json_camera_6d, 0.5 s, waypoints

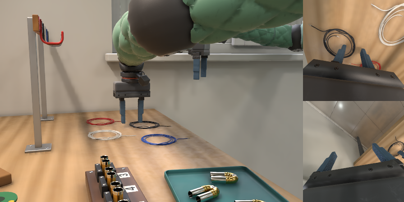R 183 -98 1135, 0 99 16, -37 15 -92, 110. L -64 58 971, -1 99 17, -96 4 -29, 45. Camera 244, 1 -99 -17
{"right": {"position": [0.183, -0.098, 1.135], "rotation": [0.930, 0.064, -0.363, -0.368, 0.152, -0.917], "gripper": 0.110}, "left": {"position": [-0.064, 0.058, 0.971], "rotation": [0.291, 0.164, -0.943, -0.957, 0.042, -0.288], "gripper": 0.045}}

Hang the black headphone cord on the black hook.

{"right": {"position": [0.183, -0.098, 1.135], "rotation": [0.930, 0.065, -0.363, -0.368, 0.153, -0.917], "gripper": 0.110}, "left": {"position": [-0.064, 0.075, 0.974], "rotation": [0.292, 0.163, -0.943, -0.956, 0.042, -0.289], "gripper": 0.045}}
